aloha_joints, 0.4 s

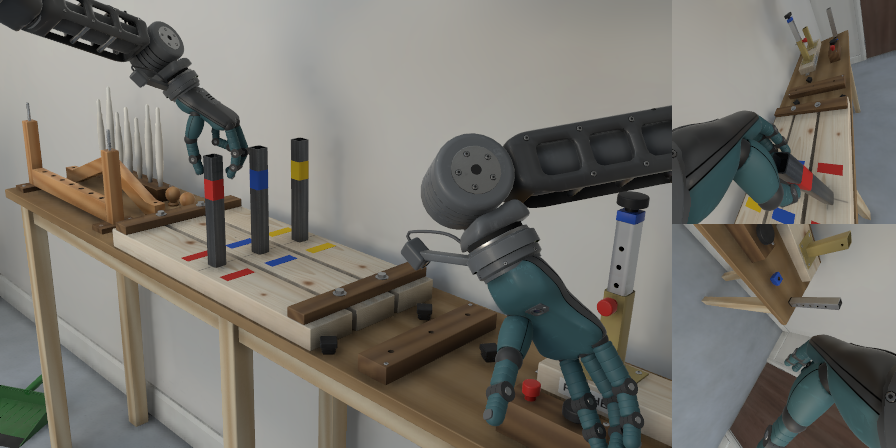R joints 0 44 -121 121 13 -104 154, -235 -246 197, -77 -11 -63, 45 -79 -41, 96, tips 15 -12 123, 21 106 124, 4 106 125, -13 107 122. L joints 4 64 -32 99 97 -57 -78, 376 326 215, -2 1 -100, -11 99 1, 38, tips 16 -20 124, 24 -77 126, 5 -69 123, -10 -42 59. Torso joints 611. Base. Camera -816 -216 565, 91 25 -33, 27 -96 1
[0.063, 1.118, -0.560, 1.726, 1.686, -0.994, -1.364, 0.40, 0.016, -0.020, 0.124, 0.024, -0.077, 0.126, 0.005, -0.069, 0.123, -0.010, -0.042, 0.059, -0.004, 0.767, -2.109, 2.107, 0.235, -1.813, 2.688, 1.00, 0.015, -0.012, 0.123, 0.021, 0.106, 0.124, 0.004, 0.106, 0.125, -0.013, 0.107, 0.122, 0.611, 0.000, 0.000, 0.000]

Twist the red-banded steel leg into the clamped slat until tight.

[-0.211, 1.254, -0.461, 1.929, 1.313, -0.506, -0.502, 0.40, 0.016, -0.020, 0.124, 0.024, -0.073, 0.126, 0.006, -0.073, 0.125, -0.010, -0.041, 0.065, -0.004, 0.767, -2.110, 2.106, 0.234, -1.812, 2.689, 1.00, 0.015, -0.012, 0.123, 0.021, 0.106, 0.124, 0.004, 0.106, 0.125, -0.013, 0.107, 0.122, 0.611, 0.000, 0.000, 0.000]
